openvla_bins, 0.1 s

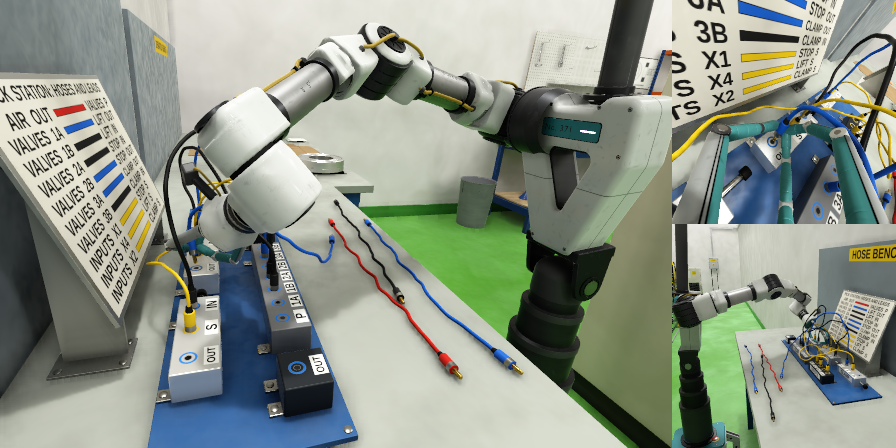R -239 37 624, -60 26 76, 73 -20 65, 6, tips 0 -15 198, 3 6 196, -4 6 196. Base. Camera 354, 6 -94 -35

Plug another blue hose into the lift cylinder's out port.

128 128 128 128 128 128 39 128 128 128 128 128 128 128 128 128 128 128 128
